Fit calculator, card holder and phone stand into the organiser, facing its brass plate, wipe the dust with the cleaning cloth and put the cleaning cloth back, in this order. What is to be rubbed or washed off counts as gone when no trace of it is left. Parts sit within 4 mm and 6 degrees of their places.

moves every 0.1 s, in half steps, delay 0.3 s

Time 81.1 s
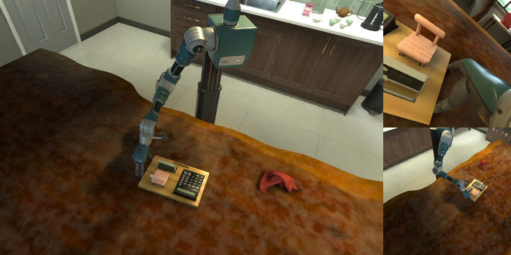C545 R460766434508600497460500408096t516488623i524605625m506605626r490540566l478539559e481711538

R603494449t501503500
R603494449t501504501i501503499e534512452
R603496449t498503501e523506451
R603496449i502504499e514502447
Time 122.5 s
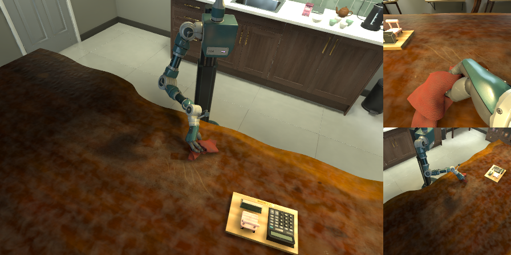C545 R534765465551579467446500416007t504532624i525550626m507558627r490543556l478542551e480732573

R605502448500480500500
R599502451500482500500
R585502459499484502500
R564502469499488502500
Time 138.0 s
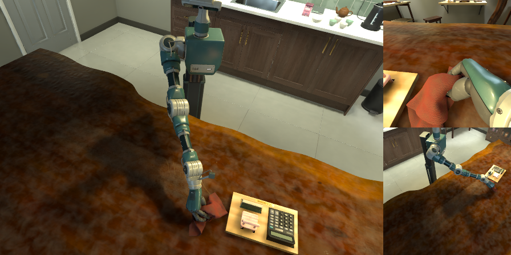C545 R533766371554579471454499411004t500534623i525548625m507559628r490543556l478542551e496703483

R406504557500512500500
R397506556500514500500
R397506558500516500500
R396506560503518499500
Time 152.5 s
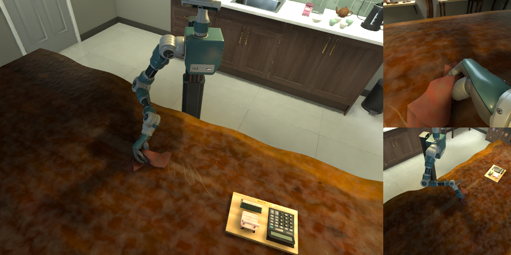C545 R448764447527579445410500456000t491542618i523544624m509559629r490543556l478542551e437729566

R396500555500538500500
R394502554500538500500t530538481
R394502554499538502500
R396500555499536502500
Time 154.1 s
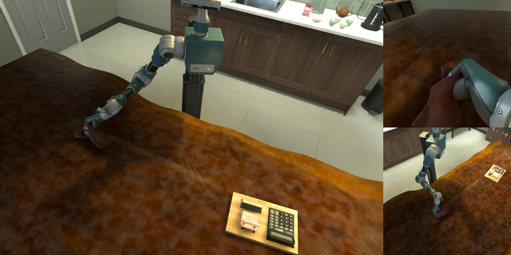C545 R366763489476579444408500540000t486548614i521540622m509556628r490544556l478542551e439727579

R392498553501524503500
R394498554501522503500t533533485
R397496551499520502500
R403496547498520504500
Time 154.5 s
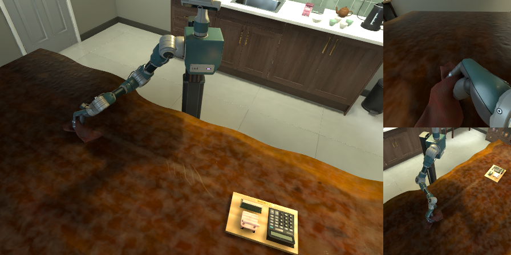C545 R344763499468579448416501554000t485548614i521539621m509555628r490544556l478542551e434725576

R419498541498516504500
R441496531498512504500
R463496521499510502500m495474483
R483496510
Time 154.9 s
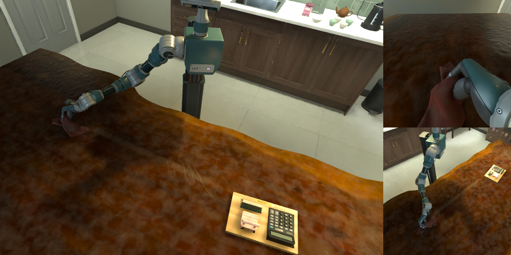C545 R322763510461579453424500565000t485549613i521538621m509554627r490544556l478542551e425720568

hold
hold
hold
hold
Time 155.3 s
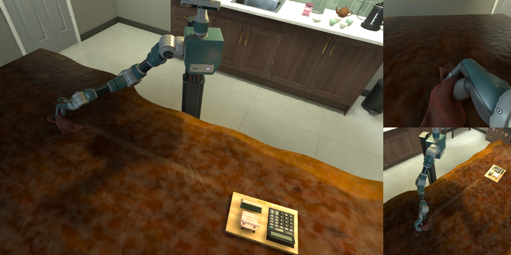C545 R315763514459579455426500568000t484549613i520538621m509554627r490544556l478542551e422718566

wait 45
R502496505
R512498523498506504500
R527498542498510504500
R547500562498514504500
R564500563498512504500
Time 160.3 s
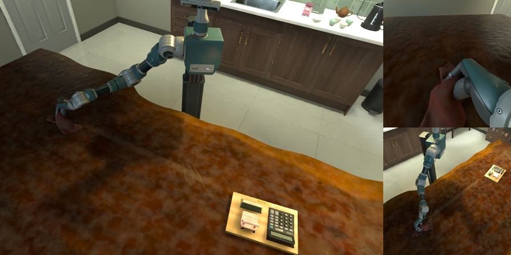C545 R316763515458579455427500568000t484549613i520538621m509554627r490544556l478542551e423719567

R584500523499504502500
R599500477499494502500
R608502447497486501500
R608502442497484501500
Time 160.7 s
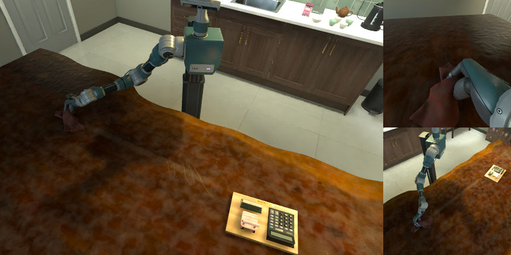C545 R328763525455579458431499572000t484549613i520538620m509554627r490544556l478542551e434724578

R608502442497482501500
R609502445497482501500
R609502445497480501500
R609502445497478501500
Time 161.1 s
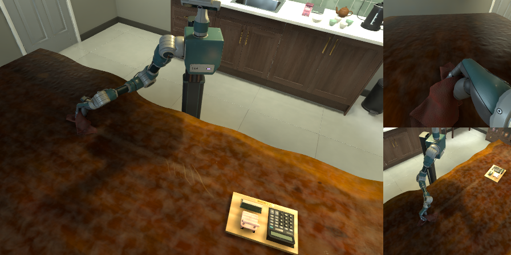C545 R349763515460579453423499564000t485549613i521538621m509555628r490544556l478542551e446730581

R608502442500476500500
R609502445500474500500t533533485
R609502445498472499500
R609502445497470501500
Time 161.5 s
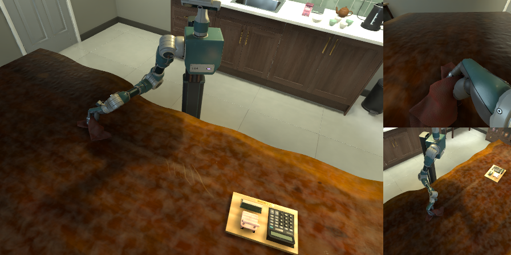C545 R367763505466578448415499553000t485548614i521539621m509555628r490544556l478542551e454733583

R607502444498468499500
R607502444498466499500
R607502444498464499500
R609502445498462499500
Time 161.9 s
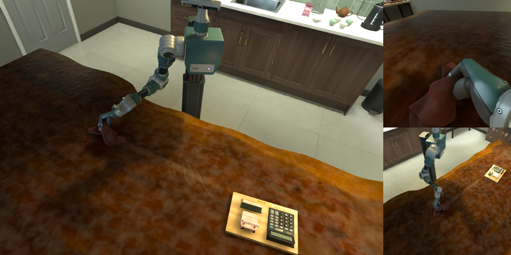C545 R389764494476579443407498536000t486548614i521540622m509556628r490544556l478542550e463735584

R607502444500460500500
R606502446500458500500t532535483
R606500446500458500500
R606502446500458500500
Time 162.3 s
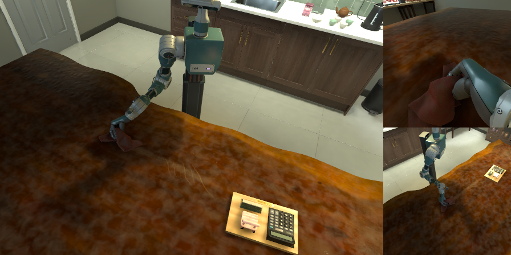C545 R410764483491579439401499513000t487547615i522541622m509557628r490543556l478542550e468735586

R604502445500458500500
R602502446500456500500t531537482
R602502446498456499500
R604502445500458500500m495470481
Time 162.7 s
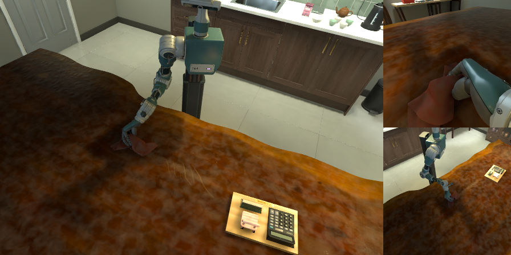C545 R434764471509579440402498482000t488545616i522542623m509558628r490543556l478542550e469735585

R607502444500458500500
R607502444500458500500
R605502443500458500500t530539480i493483490
R607502444500458500500
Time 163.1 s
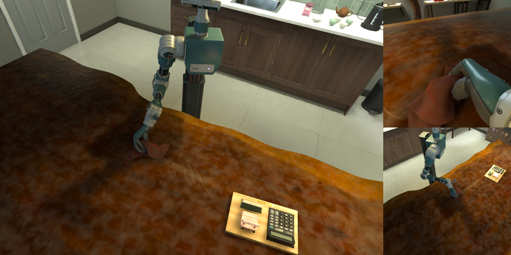C545 R455764460526579445410498456000t489544617i522543623m508558628r490543556l478542550e465737579

R606502446500460500500
R606502446500464500500
R607502444500466500500
R607502444502466501500
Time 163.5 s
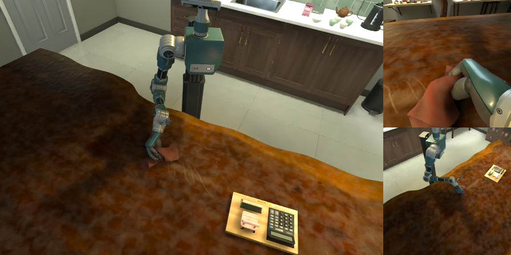C545 R473765450538579452423498436000t490543618i523544623m508558629r490543556l478542550e463739571

R606502446502468501500
R606502446500470500500
R608502447500472500500
R608502447500474500500
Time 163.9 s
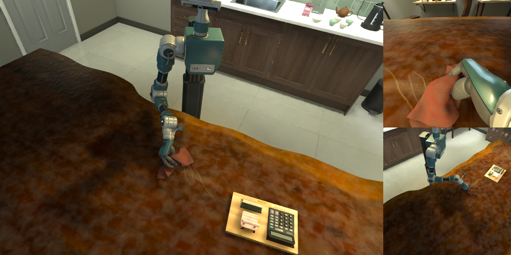C545 R497765437548580464441499419000t491541618i523544623m508558628r490543556l478542550e465741553

R606502446500474500500
R606502446500476500500
R606502446500478500500
R605502448499480502500
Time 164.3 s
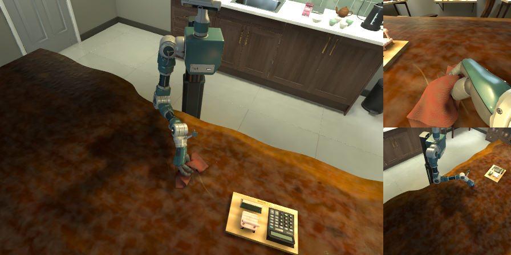C545 R519765426554580473456499410000t491541619i523544623m508558628r490543556l478542550e472741537

R598502449499482502500
R587502455500484500500t528543478
R567502466500486500500
R546502479500490500500
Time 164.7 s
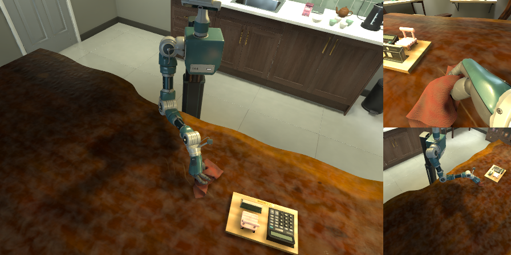C545 R540765415557580480468499405000t492540619i523544623m508558628r490543556l478542550e483737522

R524502491
hold
hold
hold
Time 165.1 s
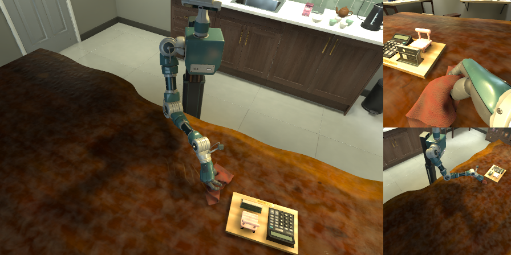C545 R550765410559579484474500403000t492540619i523544624m508558628r490543556l478542550e488733515

B499502499
B497508496
B493517493
R503502503 B490526489
B487534486
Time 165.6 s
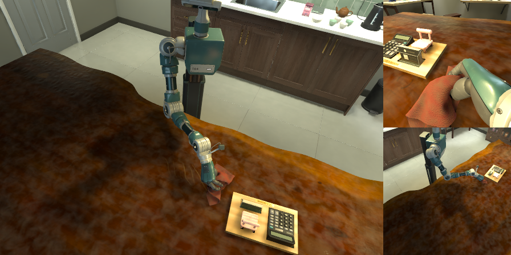C545 R551765410559579484474500403000t492540619i523544624m508558628r490543556l478542550e490733515

B484542482
B481549479
B479555476
B478560474
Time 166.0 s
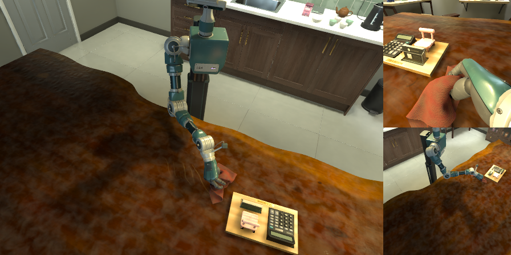C545 R556765414558579482471500404000t492540619i523544624m508558628r490543556l478542550e500733521

B477564472
B476567471
B475569470
B474571469
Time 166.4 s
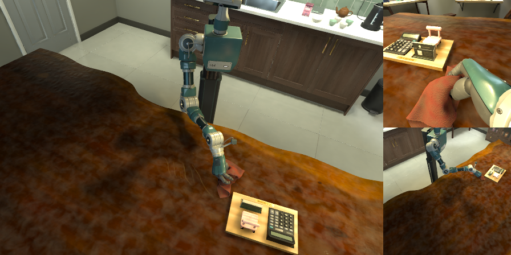C545 R566765420557579479466500406000t491540619i523544623m508558628r490543556l478542550e515733530

B474571469
B474570470
B475567471
B477564472
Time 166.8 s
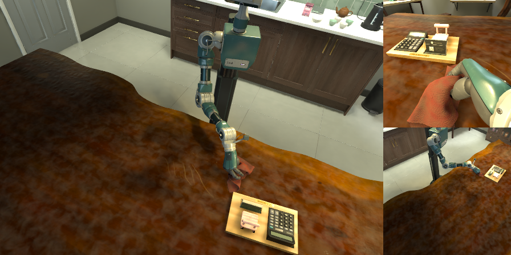C545 R583765429555579474457500410000t491541619i523544623m508558628r490543556l478542550e545733544

B478560474
B480555476
B482548479
B485541482
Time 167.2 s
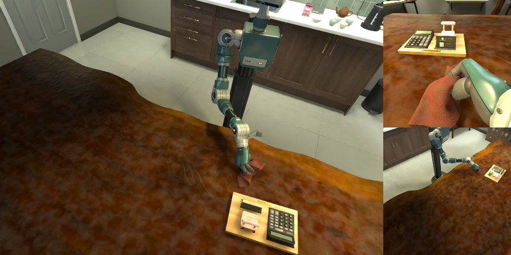C545 R598765435552579469450500413000t490541618i523543623m508558628r490543556l478542550e569733552

B487533485
B490526488
B493517492
B496509497
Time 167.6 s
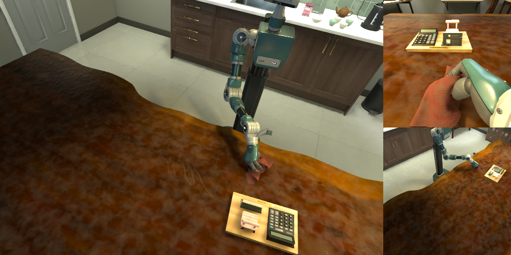C545 R609765439551579466445500416000t490542618i523543623m508558628r490543556l478542550e585733557

hold
R497502503500500500500
hold
hold
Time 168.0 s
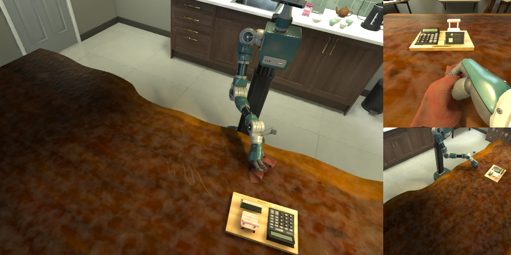C545 R613765440550580466444500417000t490542618i523543623m508558628r490543556l478542551e590733558

R504498502
R509500489500498500500
R521502472500494500500
R532502451500490500500
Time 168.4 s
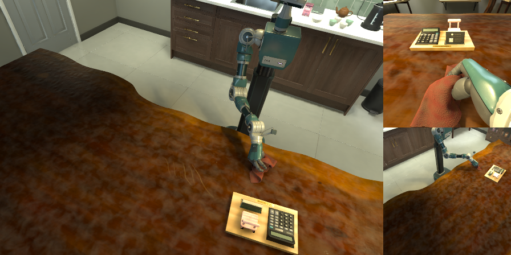C545 R613765440550579466444500417000t490542618i523543623m508558628r490543556l478542551e589733558

R546502433500488500500
R550502426498488499500
R551502428498486499500
R541502441500488500500
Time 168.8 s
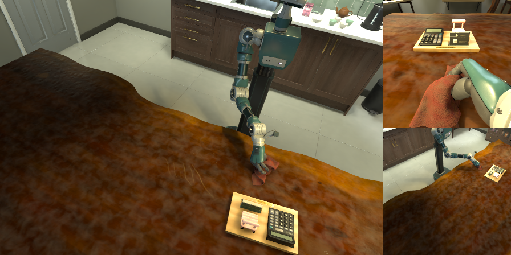C545 R617765433552580469448500415000t490542618i523543623m508558628r490543556l478542550e592726548

R529502458500492500500
R517502477
hold
hold
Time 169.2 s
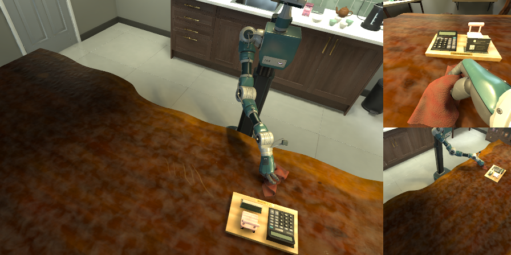C545 R626765420555579473455500411000t491541619i523543623m508558628r490543556l478542550e596716536

hold
R501494503
R501490503t529541479i493484490m496470482
R501490503t525523495i499500500m498487492r500499502l500499501
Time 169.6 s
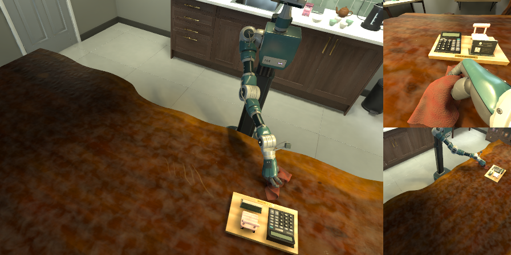C545 R629765417555579473456500410000t491541619i523543623m508558628r490543556l478542550e598711532

Rt522481508i504530506m499521500r500499504l501499503
Rt519452505i503555502m498539498r500497507l501498507
Rt518446501i498553497m497542495r500498508l500499505
Rt515454492i496538492m497533493r500499506
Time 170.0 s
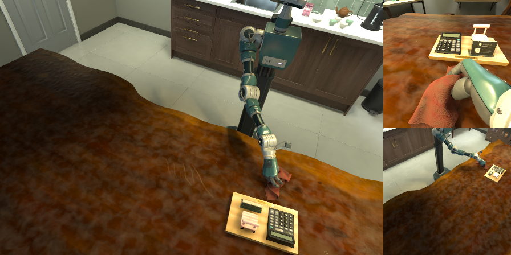C545 R629764417555579473456500410006t494539621i525554627m509566629r490542558l478541552e598712532

Rt507484496i497513496m499512497l500500502
Rt502500500i500501500m500501500
Rm501497502
Rt498504502m501498501l501500501
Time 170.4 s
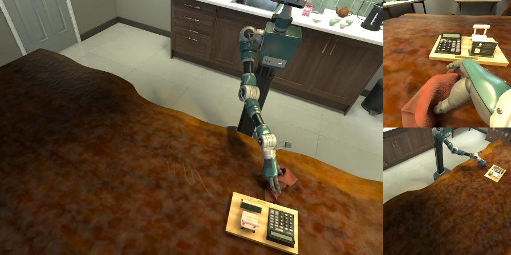C545 R629764417556579473456500410096t518482621i523609623m505610623r490540566l478540557e598712532

hold
Ri500499500
hold
hold
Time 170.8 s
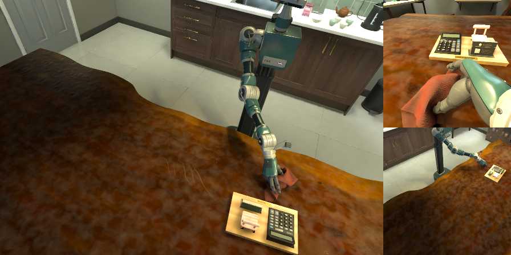C545 R629764417556579473456500410096t515487623i524607624m506607625r490540566l479540559e598712532

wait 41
R501496503
hold
hold
hold
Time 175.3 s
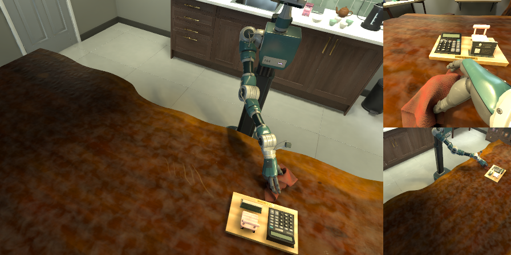C545 R629764417556579473456500410096t515488623i524606624m506607625r490540566l479540559e598712532

hold
R491480507e475504502
R481460514e455512509
R478440516e441508510
R482430516e440498502
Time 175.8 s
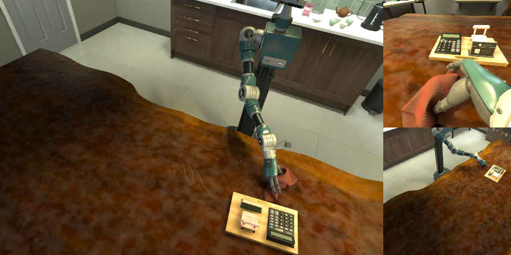C545 R629764417556579473456500410096t515488623i524606624m506607625r490540566l479540559e597712532

R492416509e438478488
R498414504502500501500e449468482
R504426502e469470480
R506448502
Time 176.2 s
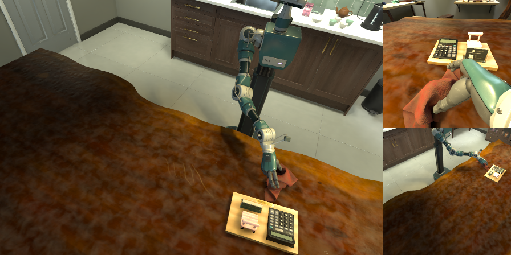C545 R624751419555579473456500410096t515488623i524606624m506607625r490540566l479540559e584713534

R504472502
hold
R502498501
hold
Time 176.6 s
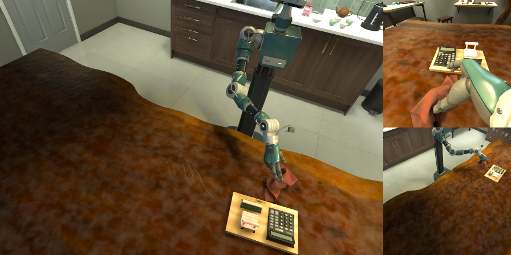C545 R624738419555579473456500410096t515488623i524606624m506607625r490540566l479540559e579709532

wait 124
B501500502
B506500509
B513501522
B522501536
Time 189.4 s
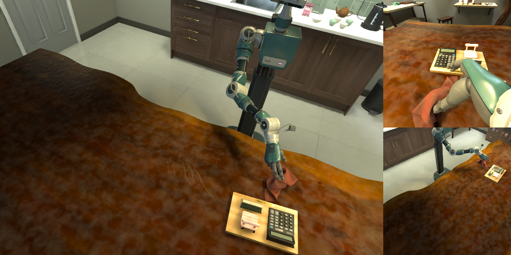C545 R624737419555579473456500410096t515488623i524606624m506607625r490540566l479540559e579709532

B530502548
B537503559
B542504568
B545504575
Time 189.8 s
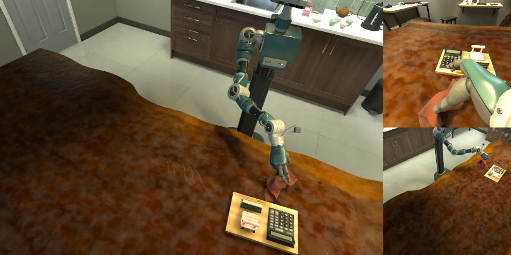C545 R636737413557579477463500407096t515488623i524606624m506607625r490540566l479540559e584708519

B548505580
B550506582
B550506582
R501500503 B548505580
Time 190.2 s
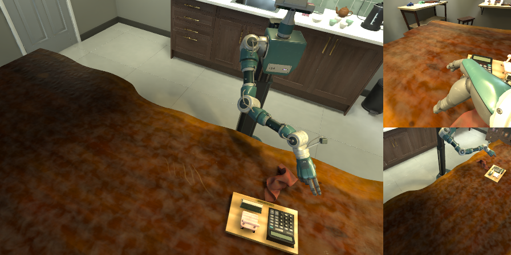C545 R669737399560579489481500402096t515488623i524606624m506607625r490540566l479540559e599708492

B545504576
B542504569
B537503560
B530502549
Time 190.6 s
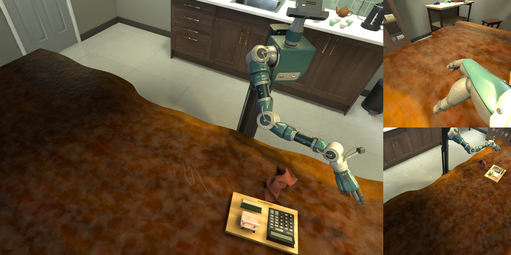C545 R711737391561579503504501400096t515488623i524606624m506607625r490540566l479540559e621709466

B522501538
B514501524
B507501511
hold
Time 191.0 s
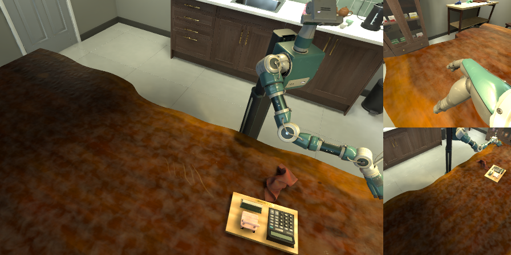C545 R741737392560579513520501402096t515488623i524606624m506607625r490540566l479540559e638709453

hold
hold
hold
hold
